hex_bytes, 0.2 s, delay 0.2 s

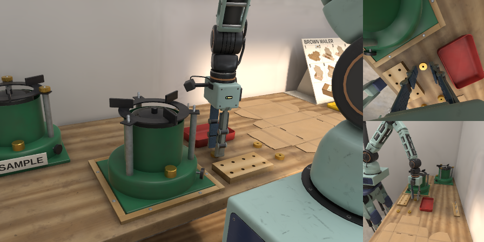R 114 361 707, 1 100 1, -27 0 96, 40. Base. Camera 398, 2 39 92, 100 -5 0

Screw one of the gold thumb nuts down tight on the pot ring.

7F880381F800800800EC1800800800
